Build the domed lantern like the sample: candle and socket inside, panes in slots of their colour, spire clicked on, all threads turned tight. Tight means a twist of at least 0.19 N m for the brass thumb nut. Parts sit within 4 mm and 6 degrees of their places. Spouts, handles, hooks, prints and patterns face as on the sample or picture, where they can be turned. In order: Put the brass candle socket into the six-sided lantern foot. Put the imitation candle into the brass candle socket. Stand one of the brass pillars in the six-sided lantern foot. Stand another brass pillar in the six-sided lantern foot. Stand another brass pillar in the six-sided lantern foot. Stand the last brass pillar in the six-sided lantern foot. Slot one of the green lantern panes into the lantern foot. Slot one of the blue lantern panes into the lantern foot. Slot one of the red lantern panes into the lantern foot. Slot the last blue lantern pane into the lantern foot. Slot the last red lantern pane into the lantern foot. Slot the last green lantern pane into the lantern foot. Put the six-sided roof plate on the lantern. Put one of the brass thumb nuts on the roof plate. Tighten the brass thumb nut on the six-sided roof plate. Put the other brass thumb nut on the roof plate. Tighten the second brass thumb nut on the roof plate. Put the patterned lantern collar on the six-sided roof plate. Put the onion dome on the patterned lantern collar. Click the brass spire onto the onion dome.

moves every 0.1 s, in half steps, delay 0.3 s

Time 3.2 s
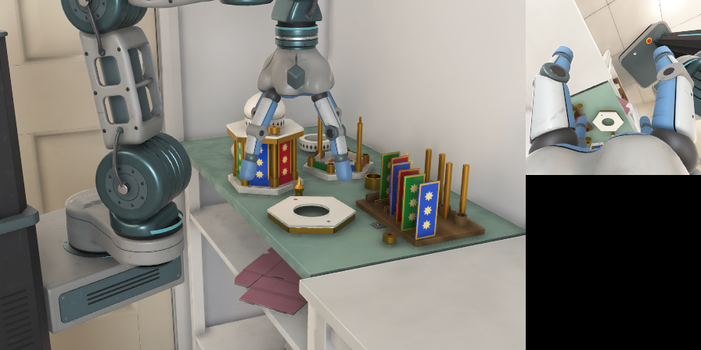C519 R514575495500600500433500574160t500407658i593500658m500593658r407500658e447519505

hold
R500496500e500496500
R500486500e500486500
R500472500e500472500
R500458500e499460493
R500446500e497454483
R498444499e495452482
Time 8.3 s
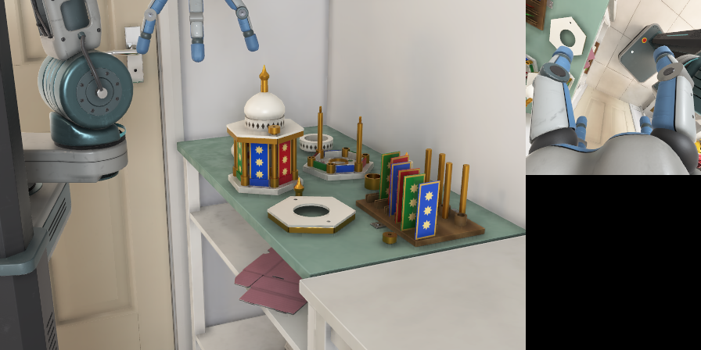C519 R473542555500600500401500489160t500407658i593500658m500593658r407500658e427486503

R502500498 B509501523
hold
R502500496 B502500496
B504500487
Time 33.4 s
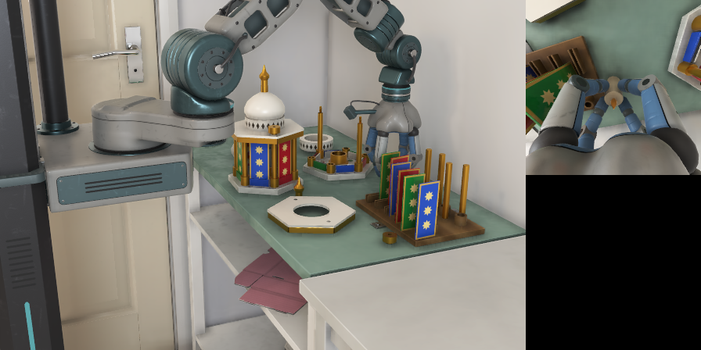C519 R571621611500600500562500578027t500477658i524500658m500523659r478500658e522513580

hold
R500492500
R498480500
R492464505
R483450513500498500500
R468438525500492500500
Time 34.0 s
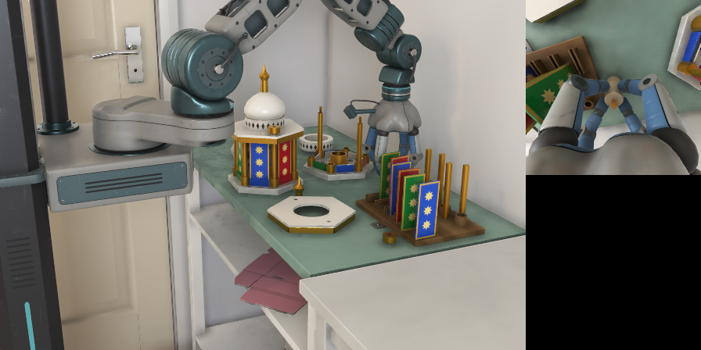C519 R571620611500600500562500578025t500478657i523500657m500523658r478500657e521512580

R451432536500486500500
R442432545500484500500
R442436551500482502500
R443442560500482502500
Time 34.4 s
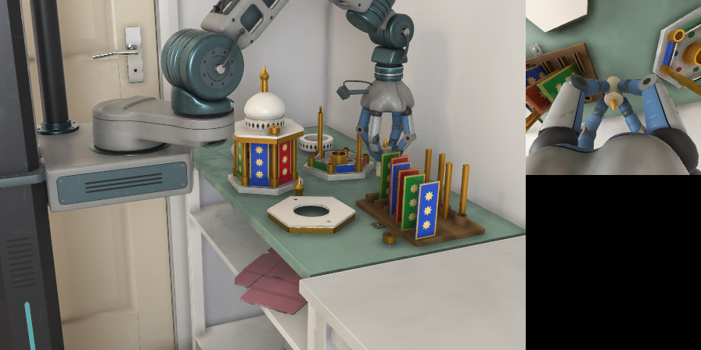C519 R566609614500600501559499580025t500478657i523500657m500523658r478500657e516507580

R444448568498482502500e466484519
R449458578498482500500e475496530
R459470587500482500500
R474490592500484502500
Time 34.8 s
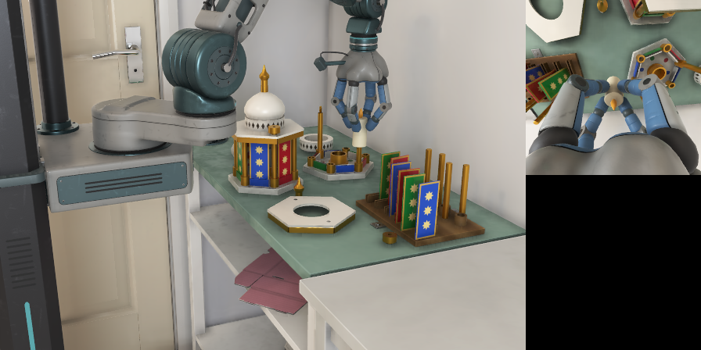C519 R554595626500600501548499587025t500478657i523500657m500523658r478500657e507499581

R491510592500484502500
R502534576500486500500
R505550557502490500500
R503556534502494500500
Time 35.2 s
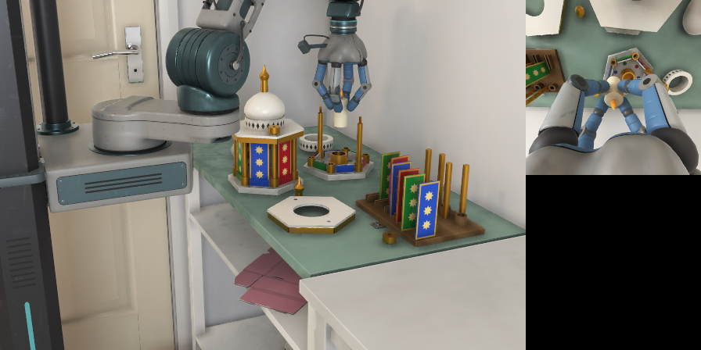C519 R546591644500600500537500593025t500478657i523500657m500523658r478500657e504499590

R503554516
R502542506
R500528502
R500516500
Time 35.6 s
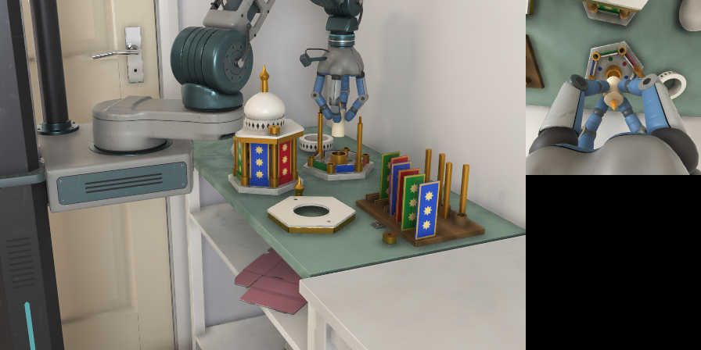C519 R547601655499600500531500595025t500478657i523500657m500523658r478500657e508506602

R500510500
R500506498
R500504498
hold
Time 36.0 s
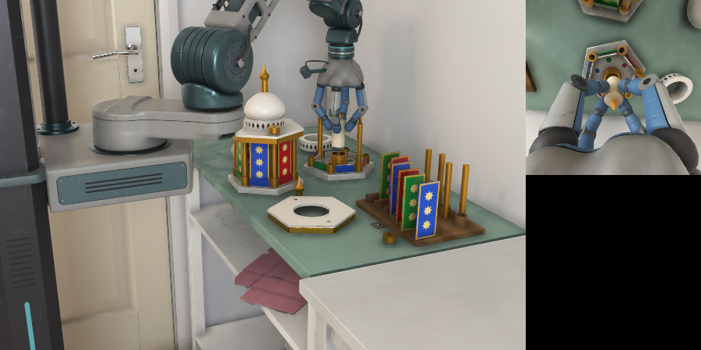C519 R547607656500600500531500595025t500478657i523500657m500523658r478500657e509508604

R498502500
hold
hold
hold
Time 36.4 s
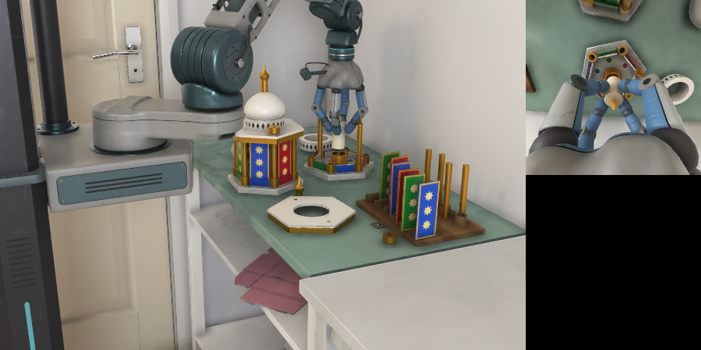C519 R547607656500600500531500595025t500478657i523500657m500523658r478500657e509509604

R502502500
R502506498
R500510498
R500510498
R500510498t500507497m500487494r513500494
R502510498
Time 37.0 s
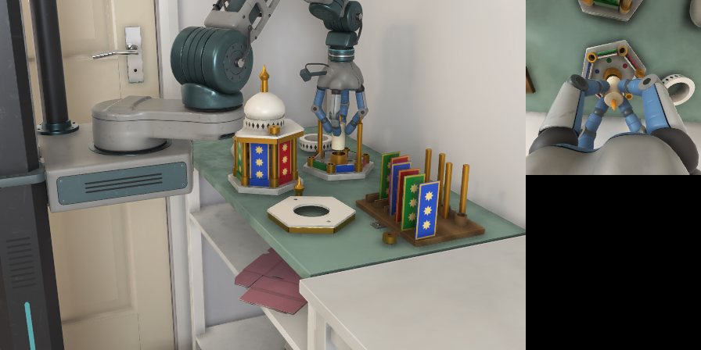C519 R547608656500600500531500595025t500478657i523500657m500523658r478500657e510509604

R500512500
R500512500
R500512500
R500510500
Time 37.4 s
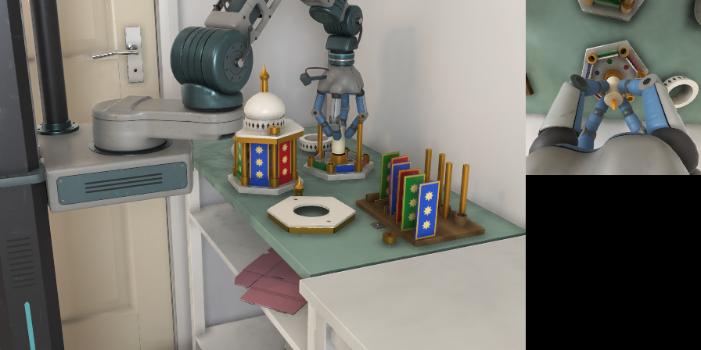C519 R547611655500600500531500595025t500478657i523500657m500522658r478500657e510510604

R500510500
R500510500
R500512500
R500512500
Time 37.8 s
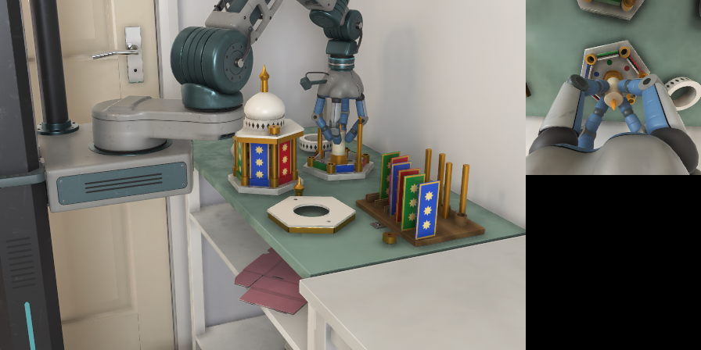C519 R547613655500600500531500595025t500478657i523500657m500522658r478500657e511511605

R500510500
R500510500
R500508500
R500500500
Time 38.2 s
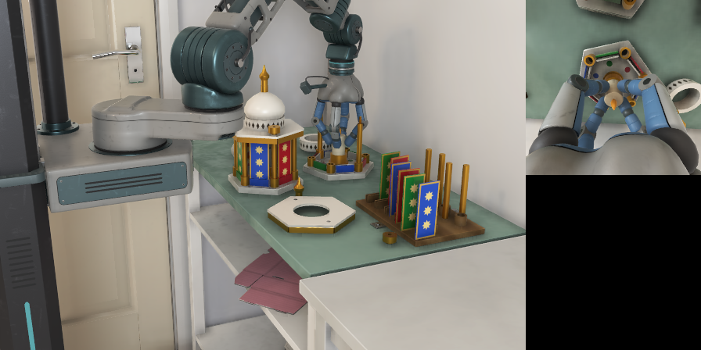C519 R547616655500600500531500595025t500478657i523500657m500522658r478500657e511512606

hold
hold
hold
hold
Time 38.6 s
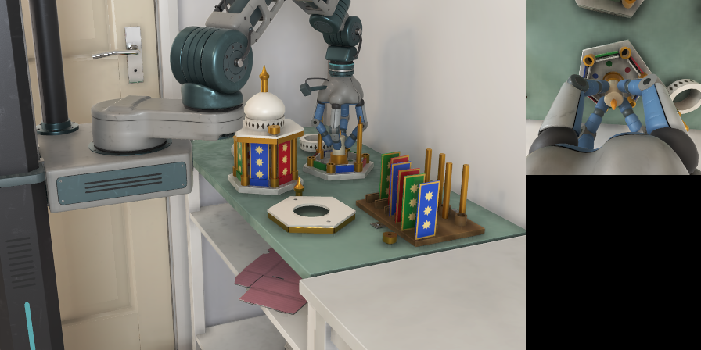C519 R547616655500600500531500595025t500478657i523500657m500522657r478500657e511512606

hold
Ri489500495r512500494
Rt500503499i495500498m500494497r506500497
R500500500t500499500i501500500m500501500r499500500
R500490500t500498500i502500500m500502500r498500500
R500480500t500496500i504500500m500504500r496500500
R500474500t500491500i509500500m500509500r491500500
R500472500i508500500
R500478500t500495500i505500500m500505500
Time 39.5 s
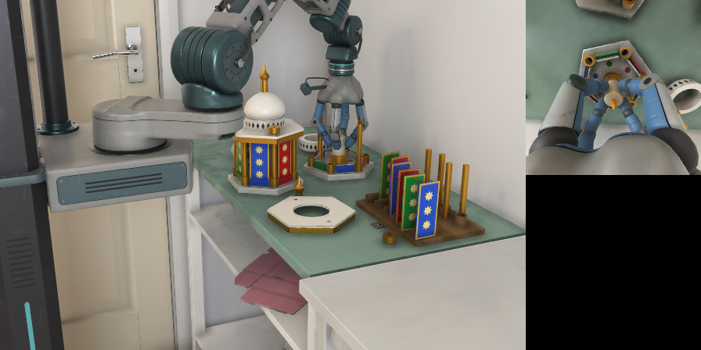C519 R547615655500600500531500595029t500476658i524500657m500524658r477500658e511512606

R500486500
R502492500
R500494500
R500496500
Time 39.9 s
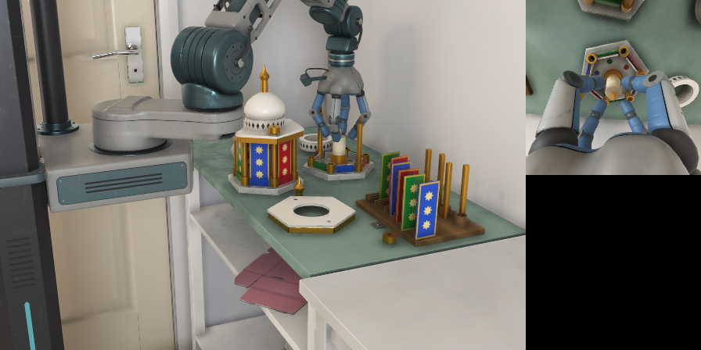C519 R547610655500600500531500595045t500468658i532500657m500532658r469500658e510509605

hold
hold
hold
R500490500t500512500i488500500m500488500r512500500
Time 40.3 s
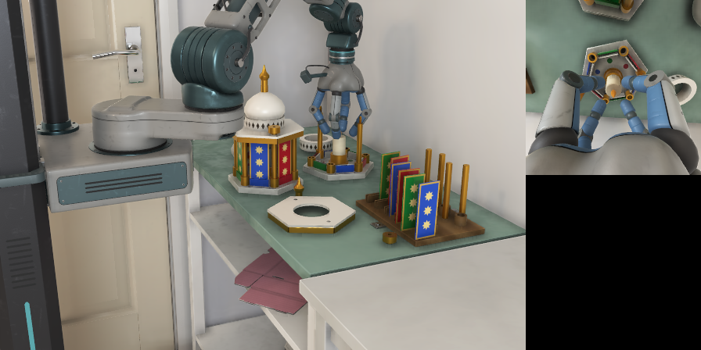C519 R547609655500600500531500595045t500468657i532500657m500532658r468500658e510509604

R500476500
R502456498t500506500i494500500m500495500r506500500
R504438494t500504498i494500497m500493497r507500497
R514430477t500502500i497500500m500497500r503500500
R526432458500498500500t500504499i495500499m500494498r505500498
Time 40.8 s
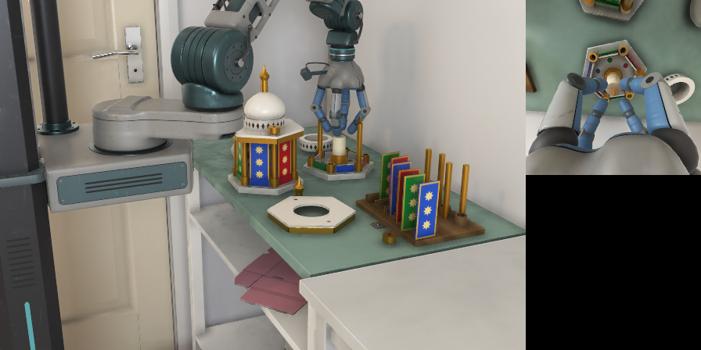C519 R547607655500600500531500595029t500476658i525500658m500525658r475500658e509508604

R542448433500496500500t500505498i493500497m500492497r508500497
R551466416500494500500t500508497i489500495m500489495r511500495
R558482406498494500500t500499500i501500500m500501500r499500500
R558492404498494500500t500500501i499500500m500499500r501500500
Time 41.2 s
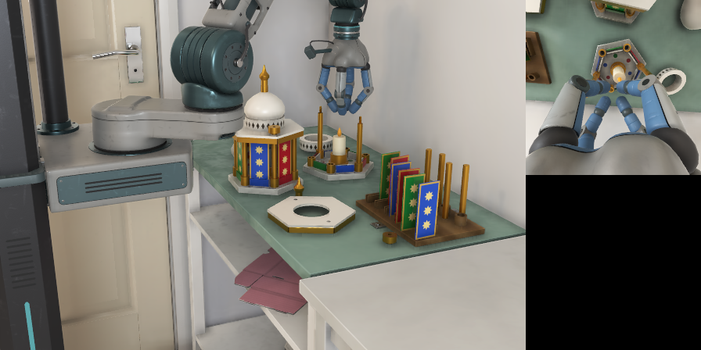C519 R550593651500600501530499595020t500480657i520500657m500519657r480500657e507502598

R558502404500494500500t500495503i507500504m500507504r493500504
R558510404500494500500t500497502e524512452
R560510407
R560508407500496500500i502500501
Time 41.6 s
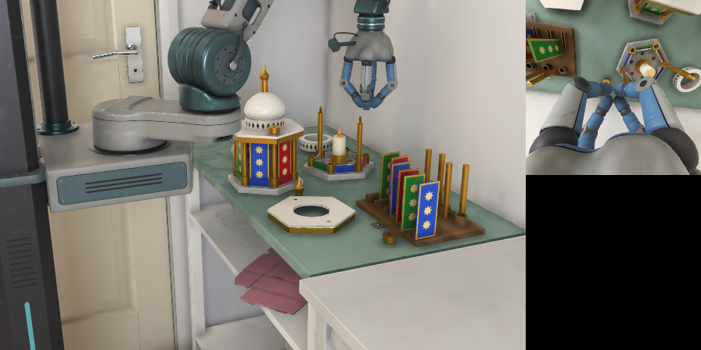C519 R562588632500600500526500597012t500483656i515500655m500515655r485500655e510500587

R558500406500494500500
R555496410498494500500m500501500
R549502422
R539514441500498498500
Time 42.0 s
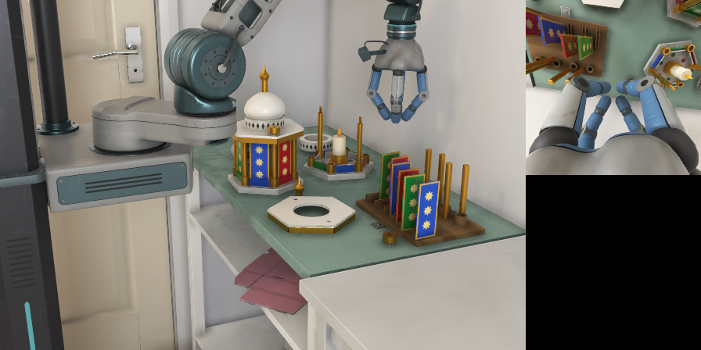C519 R575590611500600500523500597019t500481658i520500657m500519657r481500657e515502577

R525522462
R512524481
R502520494
R500514500
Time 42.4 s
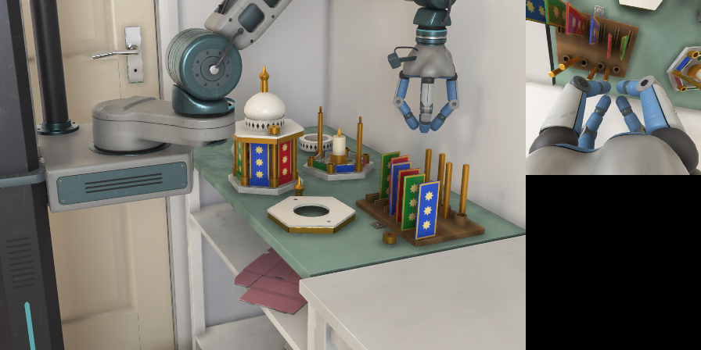C519 R585590595500600500519500598020t500481658i520500657m500520657r481500657e520505570

R500508500
R500506500
hold
hold
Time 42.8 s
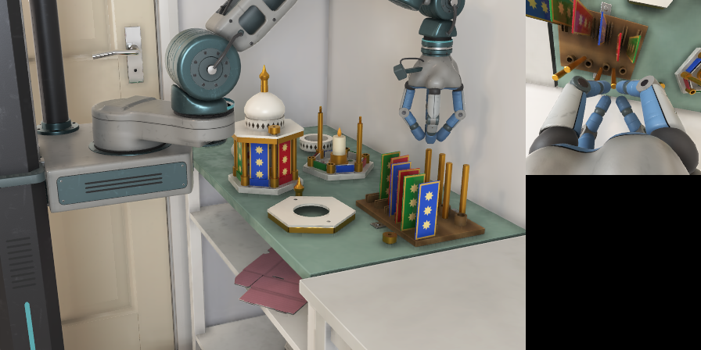C519 R587595592500600500519500598020t500481658i520500657m500520657r481500658e522507569

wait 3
R500510500
R498520502
R498530502
R500532500
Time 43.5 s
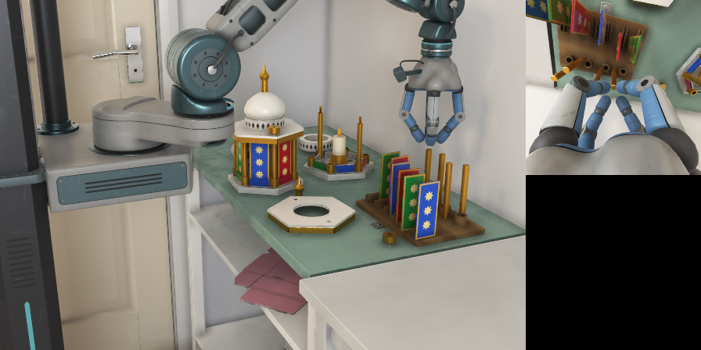C519 R587595592500600500519500598020t500481658i520500657m500520657r481500658e522507569

R500526500
R500518500
R500510500
R500506500
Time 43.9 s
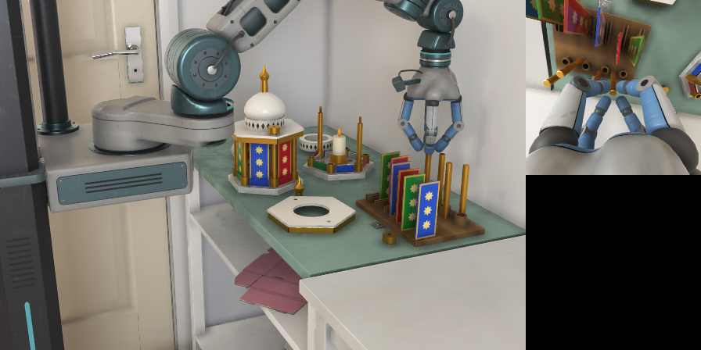C519 R586601592500600500519500598020t500481658i520500657m500520657r481500658e523509570

hold
hold
hold
Rt500505500i495500500m500495500r505500500
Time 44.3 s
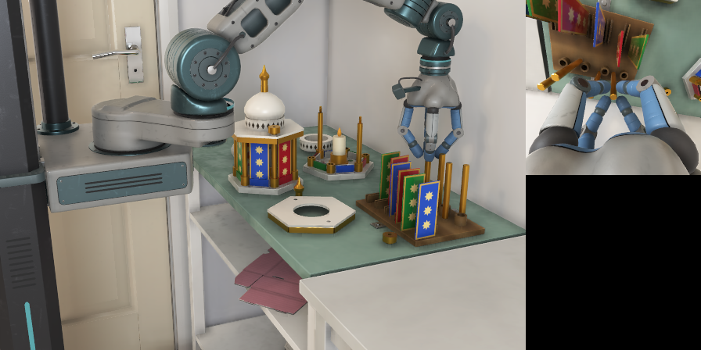C519 R586604592500600500519500598020t500481658i520500657m500520657r481500658e524510570

hold
Rt500506500m500495500r505500500
Rt500506500i495500500m500495500r505500500
Rt500506500i495500500m500495500r505500500
Rt500502499i499500499m500499499r501500499
